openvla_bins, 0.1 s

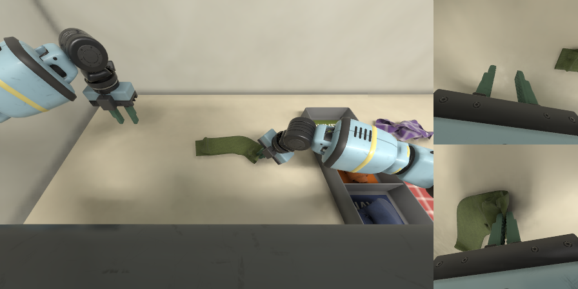R 174 40 623, -25 33 91, 63 77 -10, 5. L -287 -81 511, 0 58 81, 100 0 1, 36. Base. Head 0 54. Camera 1349, 0 -59 -81

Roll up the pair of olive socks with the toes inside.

128 127 127 127 129 126 0 128 128 128 128 128 128 84 128 128 128 128 128
